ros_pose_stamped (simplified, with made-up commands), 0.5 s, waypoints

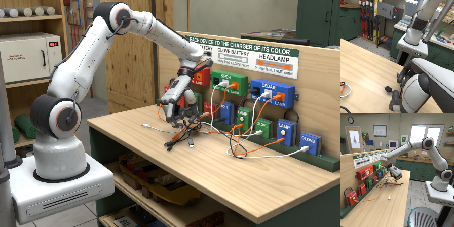R 562 20 71, 11 -30 -95, -99 -4 -11, 15, tips 24 41 155, 25 92 157, 9 62 106, -14 57 94, -30 56 85. Base. Camera -312 -1111 570, 55 78 -30, 81 -58 -2
pose: {position: {x: 0.5623, y: 0.0205, z: 0.0715}, orientation: {x: 0.705, y: -0.690, z: 0.147, w: 0.069}}
gripper: {position: 0.0150}
thumb: {thumb_x: 0.0244, thumb_y: 0.0407, thumb_z: 0.1546}
index: {index_x: 0.0247, index_y: 0.0923, index_z: 0.1566}
middle: {middle_x: 0.0091, middle_y: 0.0617, middle_z: 0.1055}
ring: {ring_x: -0.0139, ring_y: 0.0567, ring_z: 0.0937}
little: {little_x: -0.0301, little_y: 0.0556, little_z: 0.0846}
base: {forward: 0.0000, left: 0.0000, turn_left: 0.000}

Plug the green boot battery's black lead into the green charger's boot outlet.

pose: {position: {x: 0.5638, y: 0.0040, z: 0.0564}, orientation: {x: 0.623, y: -0.780, z: 0.060, w: -0.014}}
gripper: {position: 0.0163}
thumb: {thumb_x: 0.0244, thumb_y: 0.0402, thumb_z: 0.1546}
index: {index_x: 0.0247, index_y: 0.0932, index_z: 0.1566}
middle: {middle_x: 0.0083, middle_y: 0.0613, middle_z: 0.1055}
ring: {ring_x: -0.0139, ring_y: 0.0567, ring_z: 0.0939}
little: {little_x: -0.0298, little_y: 0.0557, little_z: 0.0843}
